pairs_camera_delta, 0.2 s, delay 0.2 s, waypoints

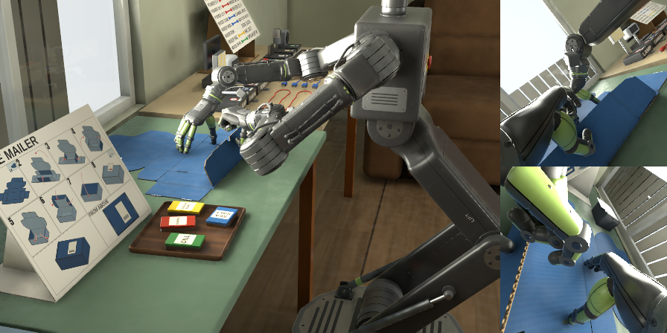R -152 -64 2082, -3 93 37, -73 23 -64, 96, tips 11 -10 123, 21 106 124, 4 107 126, -13 107 122, -28 104 102. L -59 -94 2016, -40 60 69, 57 76 -33, 30, tips 16 -16 107, 16 -78 107, 6 -43 74, -10 -40 66, -22 -39 60. Base. Camera 727, -1 -93 -37

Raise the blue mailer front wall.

R: position x=+7 y=+18 z=+6 rotation rx=-1.0 ry=+0.7 rz=-0.6 thumb thumb_x=+8 thumb_y=+1 thumb_z=+0 middle middle_x=+3 middle_y=-4 middle_z=+1 | L: position x=-17 y=+12 z=+10 rotation rx=-5.3 ry=+1.6 rz=-4.9 grip=+1 thumb thumb_x=-1 thumb_y=+1 thumb_z=+0 index index_x=+0 index_y=-1 index_z=+0 middle middle_x=+0 middle_y=+0 middle_z=+0 ring ring_x=+0 ring_y=-1 ring_z=+0 little little_x=+0 little_y=+0 little_z=+0 | base forward=+0 left=+0 turn_left=+0.0
